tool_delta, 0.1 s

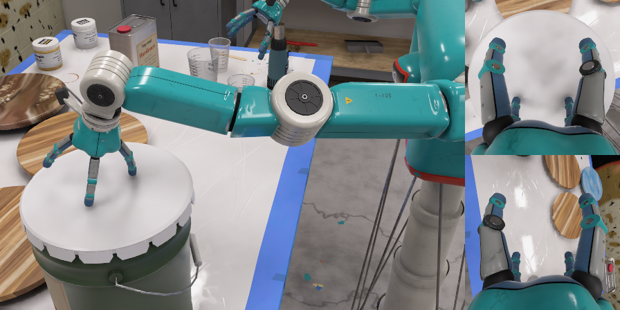R 34 583 1336, -60 67 -45, -55 7 83, 126, tips 0 -73 123, 72 0 123, 0 72 123, -73 0 123. L -255 570 763, -31 92 23, -12 -28 95, 126, tips 0 73 123, 73 0 123, 0 -73 123, -73 0 123. Camera 951, 0 58 81, 100 0 0

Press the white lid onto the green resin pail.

R500500501500500500500t500500500r500500500 L505507479499500500500t500500500i500500500m500500500r500500500
